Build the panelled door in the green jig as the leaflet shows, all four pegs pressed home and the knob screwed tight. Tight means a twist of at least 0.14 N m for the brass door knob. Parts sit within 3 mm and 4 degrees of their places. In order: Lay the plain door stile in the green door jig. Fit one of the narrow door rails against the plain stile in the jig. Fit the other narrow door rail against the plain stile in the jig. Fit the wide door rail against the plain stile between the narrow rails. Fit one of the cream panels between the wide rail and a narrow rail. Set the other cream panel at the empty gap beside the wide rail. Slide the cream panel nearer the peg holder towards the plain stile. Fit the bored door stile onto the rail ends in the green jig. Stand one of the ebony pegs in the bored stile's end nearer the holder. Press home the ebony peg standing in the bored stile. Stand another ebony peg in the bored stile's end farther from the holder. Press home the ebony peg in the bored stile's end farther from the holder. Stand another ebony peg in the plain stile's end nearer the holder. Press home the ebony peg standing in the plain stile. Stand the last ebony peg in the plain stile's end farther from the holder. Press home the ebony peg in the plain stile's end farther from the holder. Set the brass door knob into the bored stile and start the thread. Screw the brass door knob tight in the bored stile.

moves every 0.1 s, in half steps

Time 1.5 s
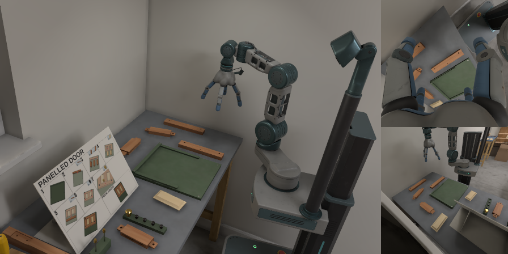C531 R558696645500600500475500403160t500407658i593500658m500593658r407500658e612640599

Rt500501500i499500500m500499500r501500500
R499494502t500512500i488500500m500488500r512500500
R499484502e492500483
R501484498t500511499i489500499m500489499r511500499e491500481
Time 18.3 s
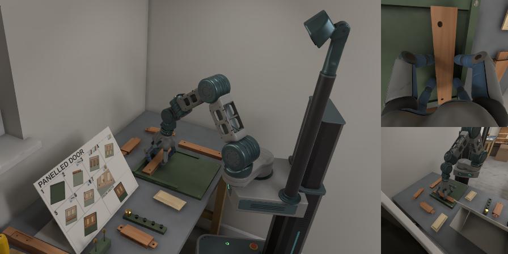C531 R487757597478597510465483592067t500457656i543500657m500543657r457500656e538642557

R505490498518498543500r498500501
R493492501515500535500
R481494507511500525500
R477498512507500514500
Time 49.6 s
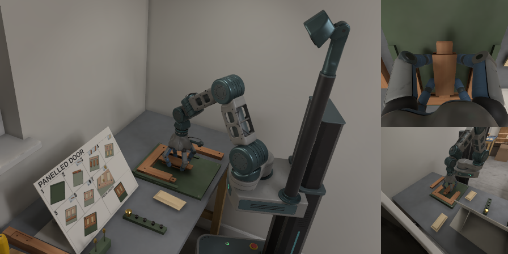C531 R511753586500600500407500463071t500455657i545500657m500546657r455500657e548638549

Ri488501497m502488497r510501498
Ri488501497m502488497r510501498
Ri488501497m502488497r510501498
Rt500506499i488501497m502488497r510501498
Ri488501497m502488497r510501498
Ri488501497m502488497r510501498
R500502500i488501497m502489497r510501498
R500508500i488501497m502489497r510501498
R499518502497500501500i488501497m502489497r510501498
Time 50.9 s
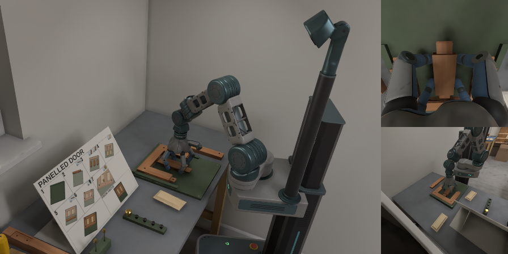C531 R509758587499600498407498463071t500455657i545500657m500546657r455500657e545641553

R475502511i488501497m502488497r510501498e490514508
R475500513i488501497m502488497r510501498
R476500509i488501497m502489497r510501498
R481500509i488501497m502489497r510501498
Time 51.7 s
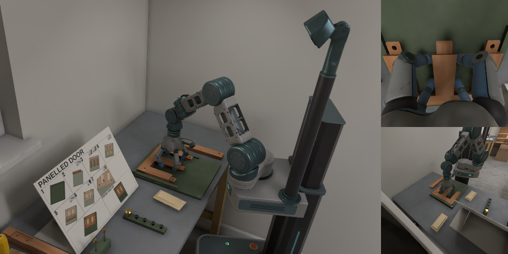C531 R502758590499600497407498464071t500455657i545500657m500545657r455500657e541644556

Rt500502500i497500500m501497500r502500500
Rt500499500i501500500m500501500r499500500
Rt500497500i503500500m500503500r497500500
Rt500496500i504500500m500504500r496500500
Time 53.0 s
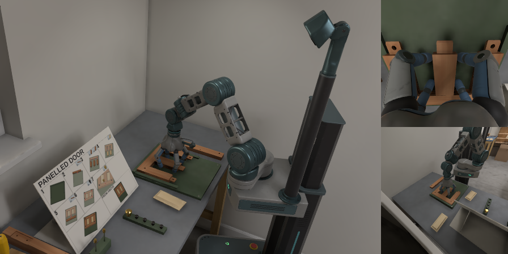C531 R502758590499600498407498464080t500451657i550500657m500549657r450500657e541644556

R497476501t500492501i506500500m500506500r493500500
R482458501501500507500t500490500i509500500m500510500r490500500
R461446500504500515500t500492500i509500500r492500500
R433452498506500525500
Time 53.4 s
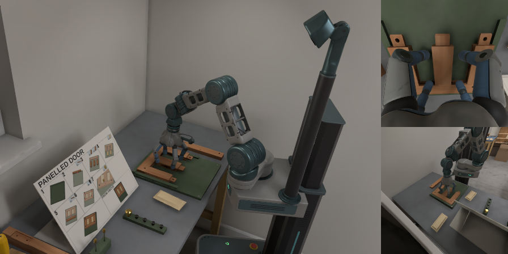C531 R498750590493600499407493464096t500441657i557500657m500557657r442500657e544641553

R408464500508500532500
R396474501509500535500
R392478502509500535500
R392480502508500530500
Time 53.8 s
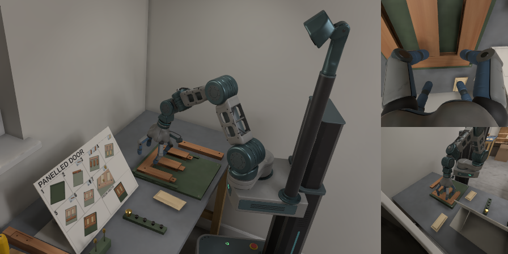C531 R476744591470595505411474463099t500441657i559500657m500559657r441500657e542641551

R390484501506500525500e471524502
R394488502504500521500
R398490502503500519500
R400492503502500514500
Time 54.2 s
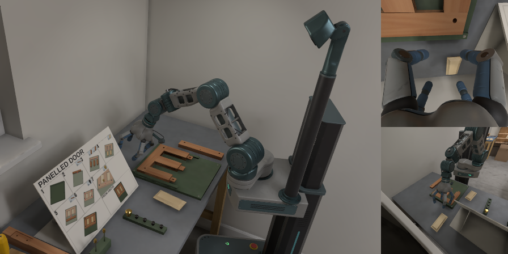C531 R453741591456589508416462462099t500441657i559500657m500559657r441500657e534646553

R401494501503500512500
R408496500502500510500
R420496501500498509500
R442498502
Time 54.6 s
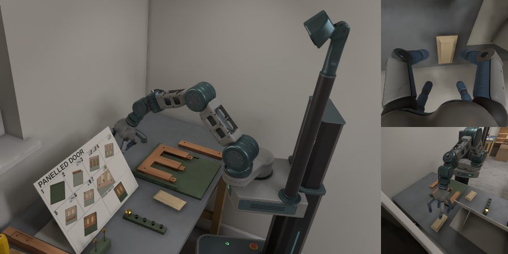C531 R433739591450586509419457461099t500441657i559500657m500559657r441500657e523652555

R466500502500500504500
R484500502
hold
hold
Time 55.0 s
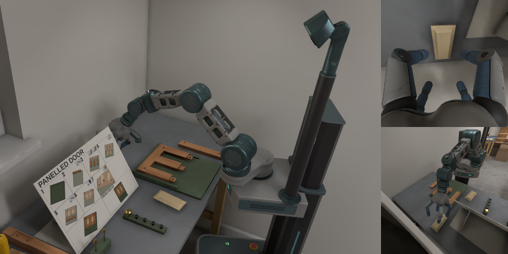C531 R428739591449585509419455461099t500441657i559500657m500559657r441500657e520653556

hold
hold
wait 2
R501510498498500490500
R502522496496500479500
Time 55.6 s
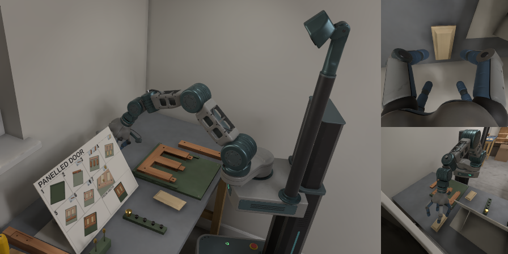C531 R429740591451587508418457461099t500441657i559500657m500559657r441500657e519654557

R501536494494500464500
R502548490493500453500
R500554489493500448500
R502558490493500453500
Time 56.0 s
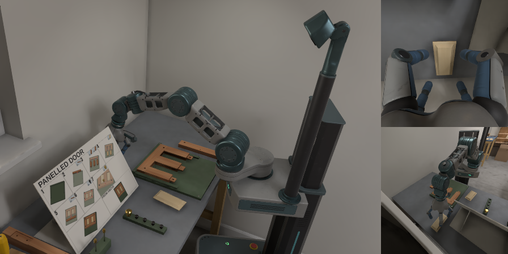C531 R430750589480598504409483463099t500440657i559500657m500559657r441500657e506662561

R504554491494500464500
R503546493495498476500e460558515
R502536496497498488500
R501530498t500505500i495500500m500495500r505500500
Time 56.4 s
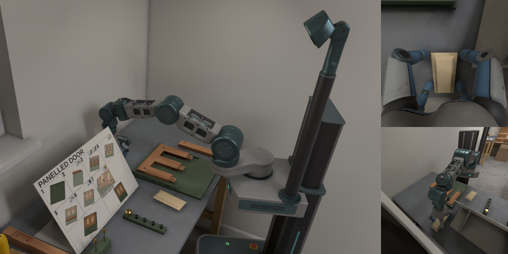C531 R431760588500600500407500462099t500441657i559500657m500559657r441500657e496674565

R500516500
R500504500500500500500t500505500i495500500m500495500r505500500
Rt500505500i495500500m500495500r505500500
Rt500505500i495500500m500495500r505500500
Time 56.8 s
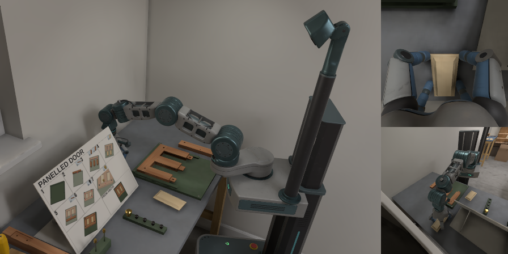C531 R431762588500600500407500462090t500446657i556500657m500555657r445500657e496675565

Rt500501500i499500500m500499500r501500500
Rt500503500i494500500m500494500r506500500
R500502500t500506499i489500499m500489499r511500499
Rt500508499i486500498m500486498r514500498
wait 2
R500490500
R504474502
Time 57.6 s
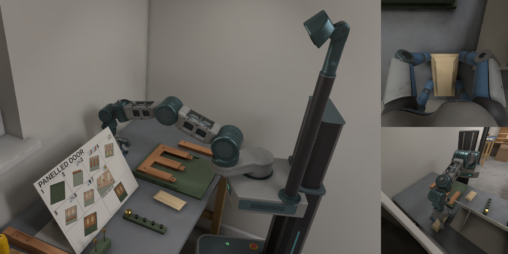C531 R431760588500600500407500462085t500448657i553500657m500552657r447500657e496675565

R518452504503500508500
R539436507505500518500
R566436510507500527500
R587446515510498535500
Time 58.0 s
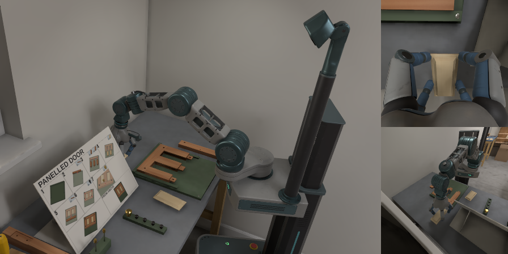C531 R441749590484599504408487462085t500448657i553500657m500552657r447500657e508660560

R602452517512498536500
R610454519511498534500
R606460522511500529500
R602466522510500526500e609454472
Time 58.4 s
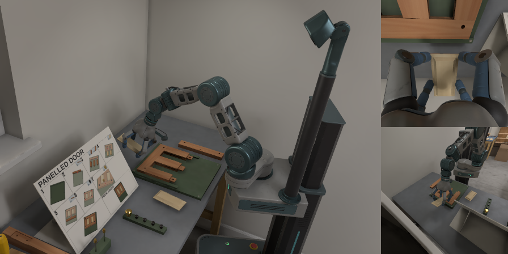C531 R462739594460591512415468458085t500448657i553500657m500552657r447500657e536643552

R595470519508500521500e594464477
R585474516508500517500e580472479
R562482513506500511500
R541488507504500506500
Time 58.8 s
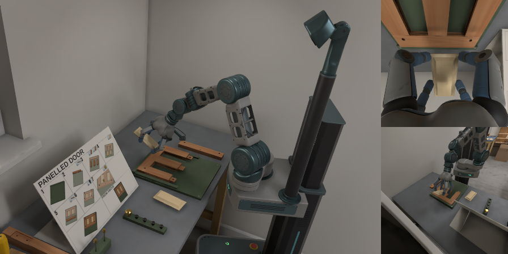C531 R478733597449584517420460456085t500448657i553500657m500552657r447500657e553637547

R520494505
hold
hold
hold
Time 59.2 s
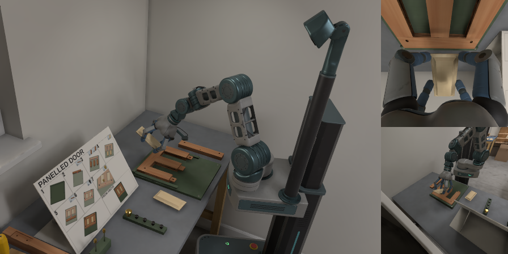C531 R479733597449584517420460456085t500448657i553500657m500552657r447500657e555636547

hold
hold
R501500503
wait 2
R500500500499500502500
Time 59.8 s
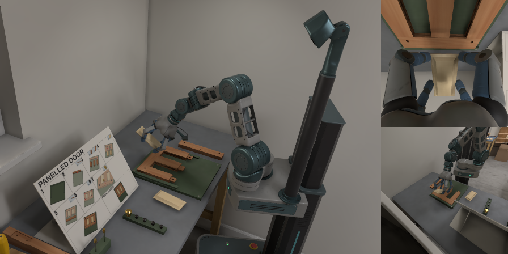C531 R479733597449584517420460456085t500448657i553500657m500552657r447500657e555636547

hold
hold
B493500498
B479500495
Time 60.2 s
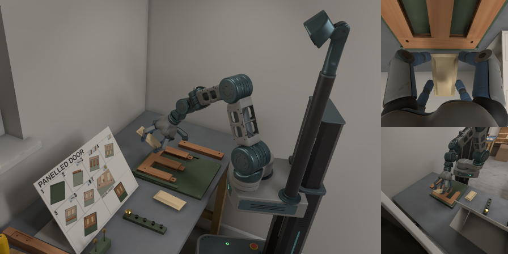C531 R480733597448584517420460456085t500448657i553500657m500552657r447500657e556636547

B464500490
B456501486
R502498501 B456501485
B465501490
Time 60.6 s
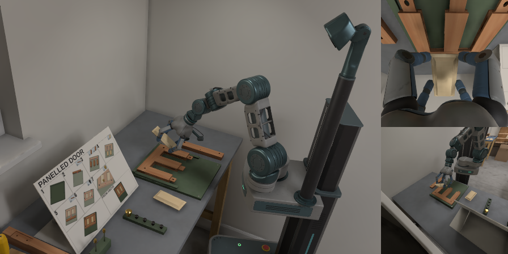C531 R500733600449584518419459459085t500448657i553500657m500552657r447500657e573636547

B480501495
hold
hold
hold
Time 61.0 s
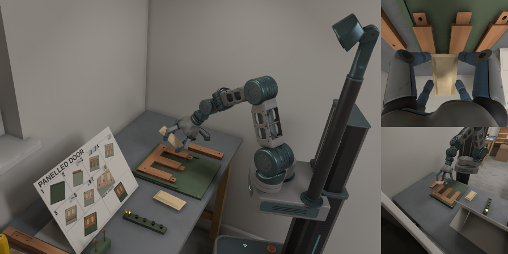C531 R505733601449584519418459460085t500448657i553500657m500552657r447500657e578636548

hold
hold
hold
hold
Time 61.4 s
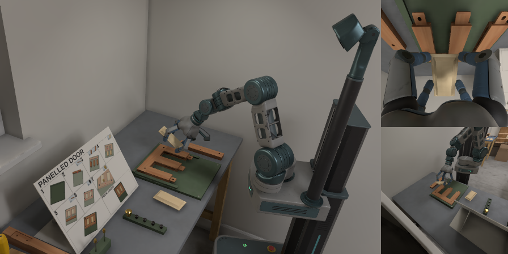C531 R505733601449584519418459459085t500448657i553500657m500552657r447500657e578636547

hold
R508504497499500497500 B500500500
R521508492497500492500
R542516486495500482500
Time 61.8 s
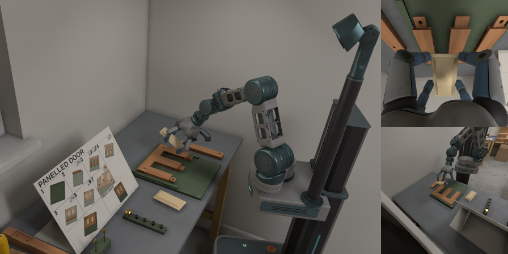C531 R507734600451585518417461460085t500448657i553500657m500552657r447500657e579636547

R558524478492500474500
R571532473489498466500
R581536471486498463500
R584540470485500460500
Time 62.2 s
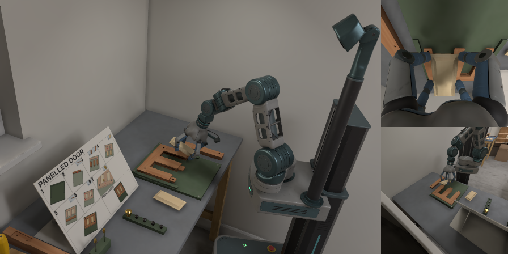C531 R522741594471595511411477461085t500448657i553500657m500552657r447500657e579635546

R579542470486500458500
R567544473488498464500
R551544479491498472500
R532536488493500481500
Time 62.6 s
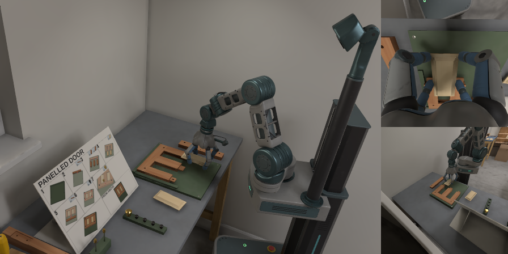C531 R537750589496600502408497462085t500448657i553500657m500552657r447500657e575636548

R513526495
R503514499
hold
hold
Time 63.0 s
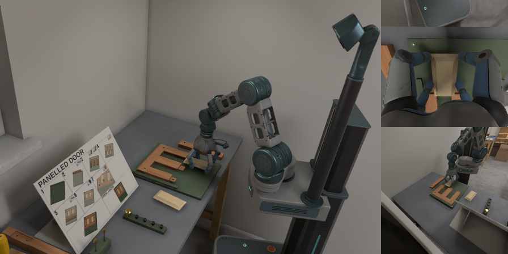C531 R539754588500600500408500462085t500448657i553500657m500552657r447500657e573638550

hold
R500500500
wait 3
R499508502
R497518503
R494524504
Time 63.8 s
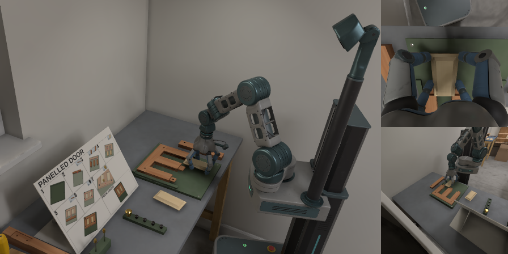C531 R539756588500600500408500462085t500448657i553500657m500552657r447500657e572639551

R491522505
R487514505
R486506507t500505500i491501499m499491499r509501499e493512506
R489502504t500502500i497500500m500497500r503500500
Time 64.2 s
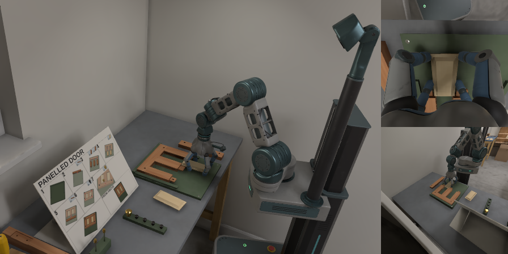C531 R536759589500600500408500462085t500448657i553500657m500552657r447500657e570641553

Rt500499500i501500500m500501500r499500500
Rt500497500i503500500m500503500r497500500
Rt500496500i504500500m500504500r496500500
hold
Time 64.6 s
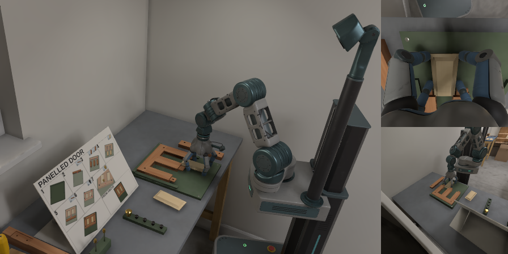C531 R536759589500600500408500462091t500445657i555500657m500555657r445500657e570641553

Ri503500500
Rt500498500i503500500
Ri503500500
hold
Ri503500500
hold
Rm500501500
R502500501
R502490501i500500501
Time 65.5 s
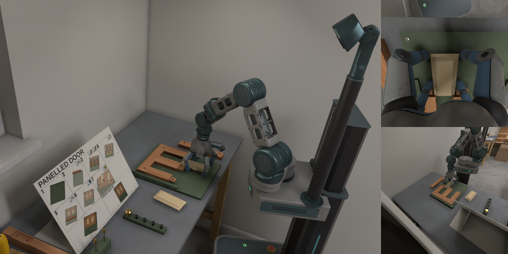C531 R536759589500600500408500462095t500443657i560500657m500557657r443500657e570641553

R503478499500504500500i498500501
R503468497503514508500i498500500
R506464496505528518500i498500500
R509470495506540525500
